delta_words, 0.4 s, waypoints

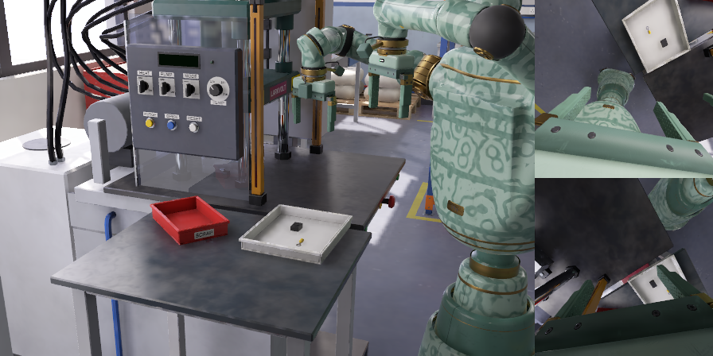R 126 381 1600, 2 100 5, 71 2 -70, 110. L 274 283 1344, 0 100 0, -40 0 92, 110. Camera 1471, 0 32 95, 100 0 0

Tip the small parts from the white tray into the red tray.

R left 27 down 41 near 83 tipaway 1 ccw 28 tipright 1 L right 1 up 1 tipaway 0
